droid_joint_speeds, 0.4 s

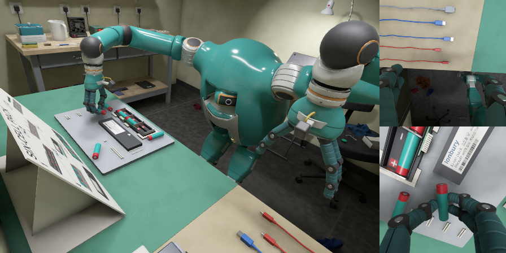R joints 102 81 -67 101 96 -88 14, 532 -293 876, 4 2 -100, 86 51 4, 13, tips 0 -15 145, 12 15 147, -12 15 147. L joints 153 103 -105 100 -69 104 -63, 441 419 1036, 0 0 -100, 0 -100 0, 126, tips 0 75 145, 12 -74 147, -12 -74 147. Torso joints 371. Base. Camera 855 503 1324, -63 -58 -52, -72 69 10

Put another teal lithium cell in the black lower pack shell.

[0.08, -0.25, 0.08, 0.19, -0.02, -0.26, -1.30, 1.00, 0.000, 0.000, 0.000, 0.000, 0.000, 0.000, 0.000, 0.000, 0.000, 0.00, 0.00, 0.00, 0.00, 0.00, 0.00, 0.00, 0.00, 0.000, 0.000, 0.000, 0.000, 0.000, 0.000, 0.000, 0.000, 0.000, -0.001, 0.000, 0.000, 0.000]
